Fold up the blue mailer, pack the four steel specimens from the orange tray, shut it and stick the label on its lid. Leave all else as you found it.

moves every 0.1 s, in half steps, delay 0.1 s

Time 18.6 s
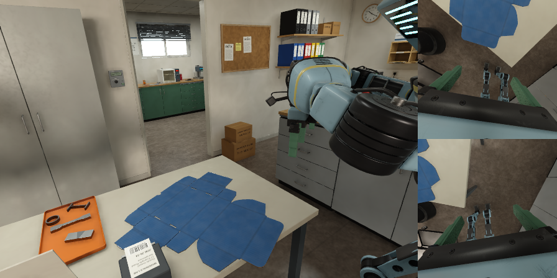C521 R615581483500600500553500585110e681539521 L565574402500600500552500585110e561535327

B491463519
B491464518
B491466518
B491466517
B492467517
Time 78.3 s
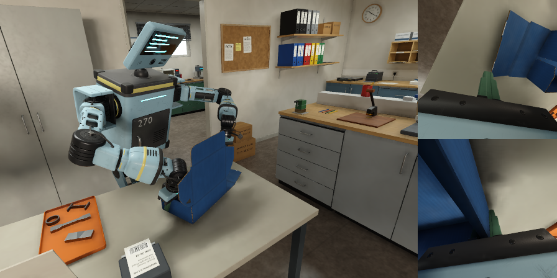C521 R450653442469592523442501419009e399568413 L514643531484596477444472422000e523568617

hold
L500506498
L500508498
hold
hold
L500504498
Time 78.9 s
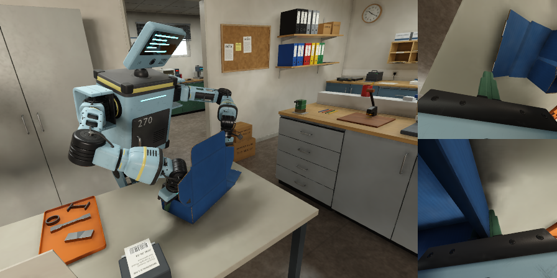C521 R450653442469592523442501419009e399568413 L514643531484596478444472422000e523569617

L497516496
L497530494
L494548489
L489556486
L487542482
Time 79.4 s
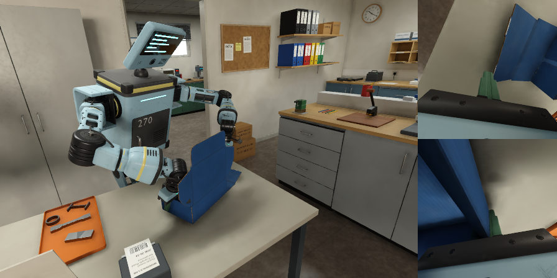C521 R450653442469592523442501419009e399568413 L512651529484596478444472422000e523572615

L486516480498500500500
L486484478496500503500
L479458471e506482489
R494518501 L473442462496502503500e509476482
L470436456496502503510e510478476
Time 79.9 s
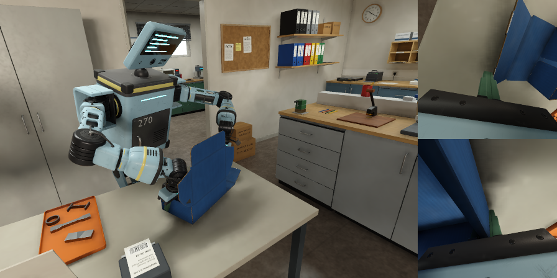C521 R449653442469592523442500419009e399568413 L509648525483596476444471422000e523573611

L468436455498500502508e510480466
L465432449502500500522
L460438444506500497500
L457444438507500495536
L457458436509500494500
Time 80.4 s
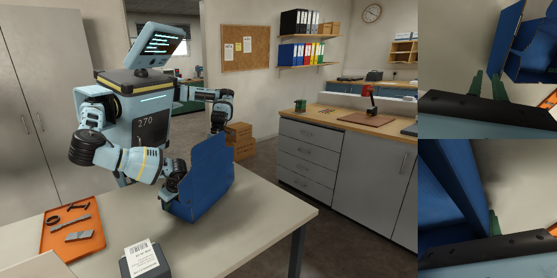C521 R449653442469592523442500419009e399569413 L499631512484596478444473422028e526567600

L457474438509500494530e497480409
L459492438508500499500
L460508442509502503522
L467526449507502507500
L473542458506504511500
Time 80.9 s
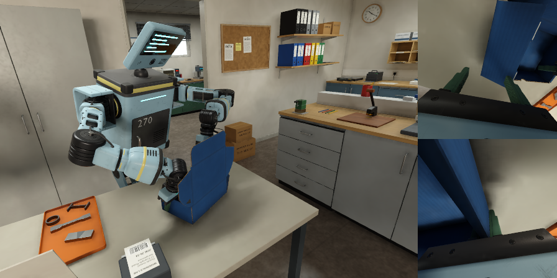C521 R449653442469592523442500419009e399569413 L488627496485598486443480421080e525564577

L481552469507504515500
L486554478507504515481
L491546483508502513500
L494540487514502510475
R492518501503500506500 L496538490519502507500
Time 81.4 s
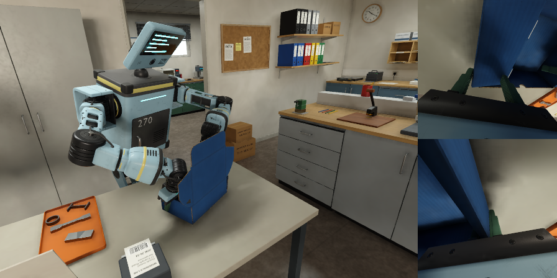C521 R449653442469592523442500419009e399569413 L483639489472596494443478421055e520573567

L499540494523504504486
L504540501525502502500e477508457
L502542502522502500490
L505540507520502499487
L501538508516500501490
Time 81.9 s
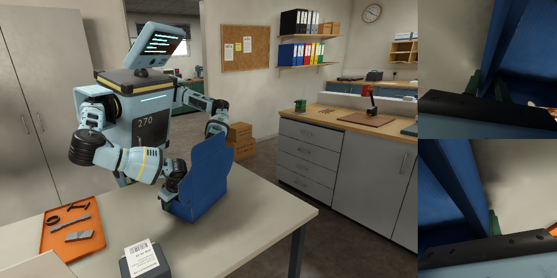C521 R449653442469592522442500419009e399568413 L484648490470594515442495419028e514576556

L502540510511500502490
L501534508504500501485
L499526508502500502500
L496522503
L497522505503500504500
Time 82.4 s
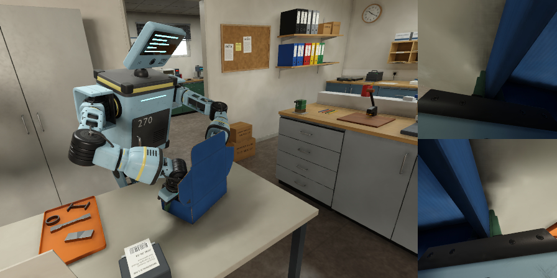C521 R449653442469593522442500419009e399569413 L485653492470593522441500419010e511579553

L497522505503500506500
L495522505506498509500
L493524505508498513500
L491526508511498516500
L491528508513498518500
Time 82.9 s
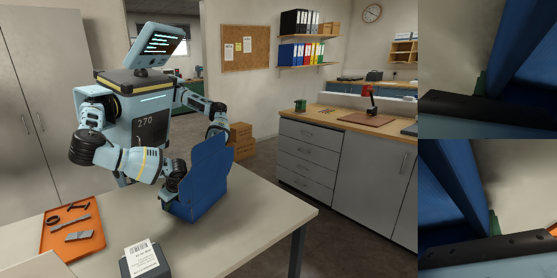C521 R449653442469593522442500419009e400569413 L485653492468592523441500419009e511579552

L491530508513498518500
L493530507513498518500
hold
hold
L493530507
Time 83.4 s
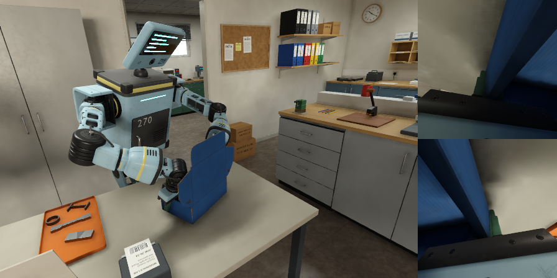C521 R449653442469593522442500419009e400569413 L485653493466591525441500419010e510580552

R494518501503500506504 L493530507513498516504
R494516503 L493528505511498514500
R497514505503500504512 L494526503508498511510
R497508507503500504500 L494518501505500505500
R500500510500500502506 L495508497502502500507
R501478508495498495500 L497482496499502492500e506478499
